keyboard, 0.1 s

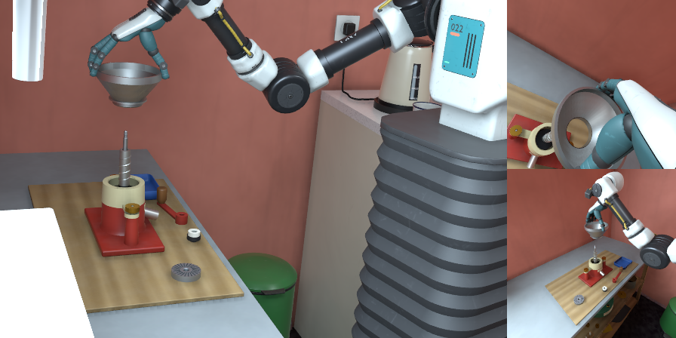R -222 358 1532, 0 100 0, -98 0 -19, 96, tips 16 -24 117, 22 119 117, 4 119 118, -13 116 116, -28 108 100. Base. Camera 714, 3 33 94, 100 -8 0

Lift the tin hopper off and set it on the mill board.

> d4 r12 w19
